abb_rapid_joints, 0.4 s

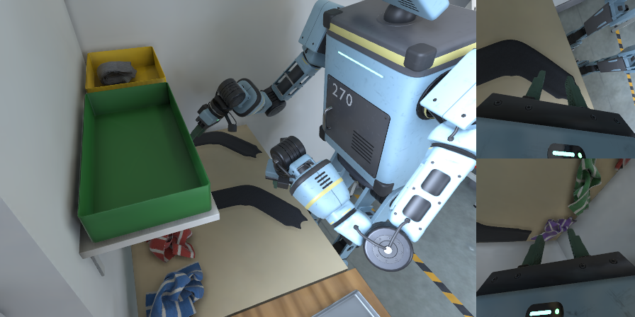R joints 31 24 -22 118 5 -98 73, 501 -273 951, 59 -19 -78, 64 70 31, 47. L joints 48 20 -62 114 61 -98 129, 287 6 885, -22 -28 -94, -80 61 0, 40. Torso joints 502. Base. Camera 669 553 1553, -29 -71 -65, -93 36 1
T_ROB_R: MoveAbsJ [31.4,23.9,-21.6,117.7,5.0,-97.6,72.6], vmax, fine, tool0;
T_ROB_R: g_MoveTo 46.5;
T_ROB_L: MoveAbsJ [48.0,19.6,-61.6,113.7,61.0,-98.0,129.3], vmax, fine, tool0;
T_ROB_L: g_MoveTo 40.2;
Set_torso [501.9];
Set_base [0.0,0.0,0.0];

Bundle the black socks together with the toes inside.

T_ROB_R: MoveAbsJ [30.4,20.9,-17.1,112.0,5.6,-98.7,78.1], vmax, fine, tool0;
T_ROB_L: MoveAbsJ [46.1,10.7,-62.9,105.9,57.1,-93.3,132.3], vmax, fine, tool0;
